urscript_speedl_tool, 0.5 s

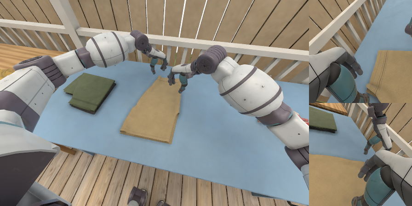R 123 486 458, -5 100 -5, -54 2 84, 55, tips 21 20 153, 30 96 155, 6 96 155. L 29 533 659, 2 100 -5, -84 -1 -54, 55, tips 22 -20 153, 30 -95 154, 6 -96 154. Base. Head 22 55. Camera 1420, 0 82 57, 100 0 0

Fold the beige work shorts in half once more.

speedl(in_tool([-0.165, 0.110, 0.029, 0.01, 0.04, 0.44]), a=5) # right
rq_move(137) # right
set_thumb([0.000, 0.000, 0.000]) # right
set_index([0.000, 0.000, 0.000]) # right
set_middle([0.000, 0.000, 0.000]) # right
speedl(in_tool([0.015, -0.014, 0.030, -0.02, 0.04, -0.39]), a=5) # left
rq_move(138) # left
set_thumb([0.000, 0.000, 0.000]) # left
set_index([0.000, 0.000, 0.000]) # left
set_middle([0.000, 0.000, 0.000]) # left
set_base([0.000, 0.000, 0.000])
set_head([0.00, 0.00])
